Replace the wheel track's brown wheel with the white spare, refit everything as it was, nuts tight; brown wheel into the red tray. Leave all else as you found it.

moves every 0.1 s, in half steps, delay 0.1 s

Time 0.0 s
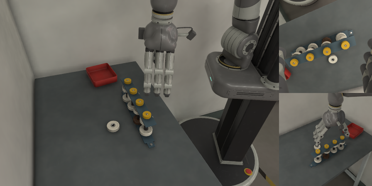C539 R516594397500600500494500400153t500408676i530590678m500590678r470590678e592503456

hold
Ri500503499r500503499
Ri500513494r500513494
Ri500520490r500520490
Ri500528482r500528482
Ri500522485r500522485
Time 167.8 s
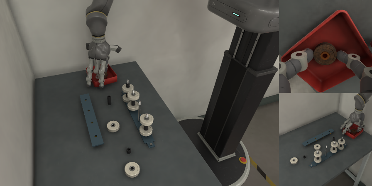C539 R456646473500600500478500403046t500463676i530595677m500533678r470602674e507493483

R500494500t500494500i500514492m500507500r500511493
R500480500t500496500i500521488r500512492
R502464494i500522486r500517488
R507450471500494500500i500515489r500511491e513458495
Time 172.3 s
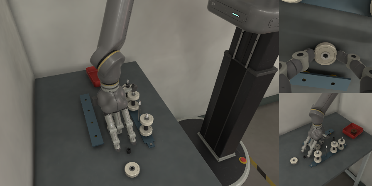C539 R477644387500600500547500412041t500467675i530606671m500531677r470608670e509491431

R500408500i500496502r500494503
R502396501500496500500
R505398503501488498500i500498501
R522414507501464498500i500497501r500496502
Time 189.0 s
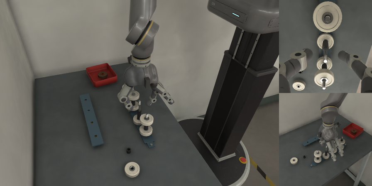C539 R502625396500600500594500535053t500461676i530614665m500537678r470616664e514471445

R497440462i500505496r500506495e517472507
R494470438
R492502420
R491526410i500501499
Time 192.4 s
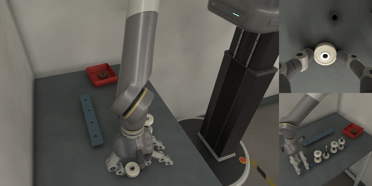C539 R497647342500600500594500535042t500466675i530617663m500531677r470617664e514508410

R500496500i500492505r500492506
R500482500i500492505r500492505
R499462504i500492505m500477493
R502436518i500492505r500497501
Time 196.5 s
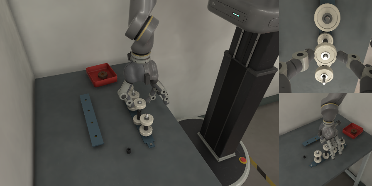C539 R502626396500600500594500535042t500466675i530595677m500531678r470595676e514471445

R500526500
R500528500
R500522500
R500514500
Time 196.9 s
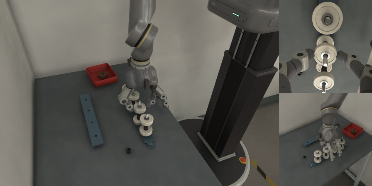C539 R502631396500600500594500535042t500466675i530595677m500531678r470595676e512475443

R500508500
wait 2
R500500500t500511497m500482495
Rt500504499m500494499
R500498500t500499500m500501500
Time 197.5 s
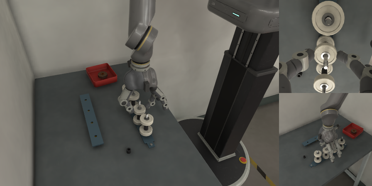C539 R502632396500600500594500535042t500466675i530595677m500532678r470595676e512476442

Rt500498500m500502500
Rt500497500m500503500
R502496501t500496500m500503500
R502482501t500494500i500515492m500505500r500514493
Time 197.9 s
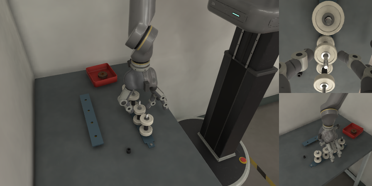C539 R502632396500600500594500535047t500464675i530595677m500534678r470595676e512476442

R498466499i500517491r500520489
R497446491500506500500i500517490r500517490
R495430479500514500500i500514490r500516489
R490432457500528500500i500511492r500512491
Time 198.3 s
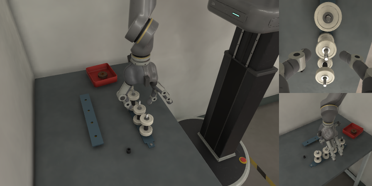C539 R502624395500600500594500533057t500459675i530610669m500539678r470611667e514471445

R484448434500542500500i500511491r500510492e511488483
R479474416500552500500
R477498409500554500500
R479522413500554500500i500502498
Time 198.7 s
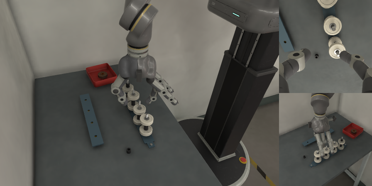C539 R498613379500600500600500499058t500459675i530623658m500539678r470624658e517469437

R482542420500550500500
R485564437500538500500
R487578455499528502500
R492584473499518502500
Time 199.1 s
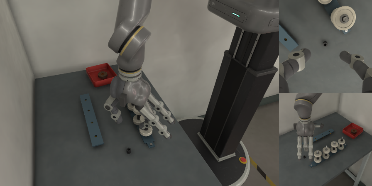C539 R494624363501600501594500465058t500459675i530624657m500539678r470624657e515483423

R496580485497508501500
R498564496
R499542502499500502500
R499518502
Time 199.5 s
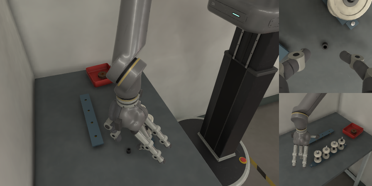C539 R493640360501600500591499459058t500459675i530624657m500539678r470624657e513494418

hold
hold
hold
R502504501t500504500m500496500
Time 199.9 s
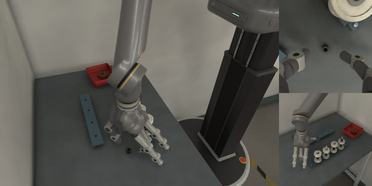C539 R493641360500600500591500459058t500459675i530624657m500539678r470624657e513494418

R502508501t500511500m500488500
R500508500t500511500
R500506500t500511500m500488500
R502508501t500502500m500497499
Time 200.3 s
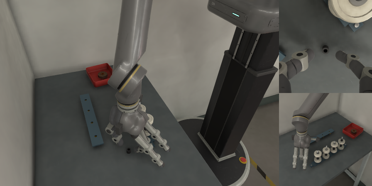C539 R493643360500600500591500459037t500468675i530624657m500528678r470624657e513495418

R502508501t500507499i500495504m500490497r500496504
R500508500t500501500i500501500m500499500r500501500
R500508500t500505499i500498502m500492498r500498502
R500508500t500501501i500503498m500502502r500501498
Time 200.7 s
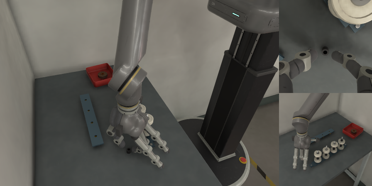C539 R493645360500600500591500459028t500472675i530623658m500523677r470623658e513497417

R500506500t500503499i500500501m500496499r500500499
R500506500t500509498i500495504m500489497r500498501
R500508500t500500501i500500499m500502501r500503497
R500508500t500499501i500503498r500506495
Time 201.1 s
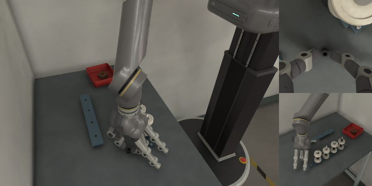C539 R493646360500600500591500459015t500477674i530618662m500515675r470617664e512498417

R500508500i500508493r500508493
Ri500505496m500504501
Ri500502498
Rr500504497
Rm500501500
